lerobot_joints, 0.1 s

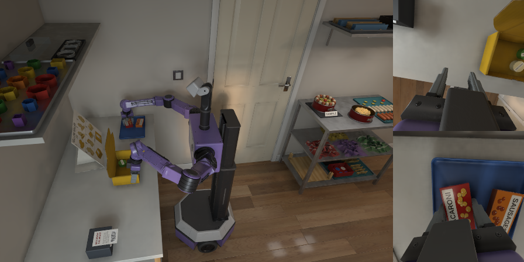R joints 90 56 86 60 -69 -101 110, 604 -519 800, 6 -20 -98, -96 -27 0, 59. L joints 141 57 55 114 -43 -99 83, 483 249 963, 21 3 -98, 6 -100 -2, 50. Torso joints 612. Base. Camera 286 1229 2019, -12 -79 -60, -99 12 4
{"right_j1.pos": 89.9, "right_j2.pos": 55.8, "right_j3.pos": 85.6, "right_j4.pos": 59.7, "right_j5.pos": -68.7, "right_j6.pos": -100.8, "right_j7.pos": 110.3, "right_grip.pos": 63, "left_j1.pos": 141.2, "left_j2.pos": 56.6, "left_j3.pos": 55.0, "left_j4.pos": 113.6, "left_j5.pos": -42.5, "left_j6.pos": -99.2, "left_j7.pos": 82.7, "left_grip.pos": 53, "t1.pos": 612.3, "forward.pos": 0.0, "left.pos": 0.0, "turn_left.pos": 0.0}

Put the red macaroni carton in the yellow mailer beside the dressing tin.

{"right_j1.pos": 90.8, "right_j2.pos": 56.5, "right_j3.pos": 88.7, "right_j4.pos": 61.0, "right_j5.pos": -68.0, "right_j6.pos": -105.6, "right_j7.pos": 112.0, "right_grip.pos": 60, "left_j1.pos": 141.3, "left_j2.pos": 56.7, "left_j3.pos": 55.0, "left_j4.pos": 113.7, "left_j5.pos": -42.5, "left_j6.pos": -99.3, "left_j7.pos": 82.8, "left_grip.pos": 53, "t1.pos": 612.2, "forward.pos": 0.0, "left.pos": 0.0, "turn_left.pos": 0.0}
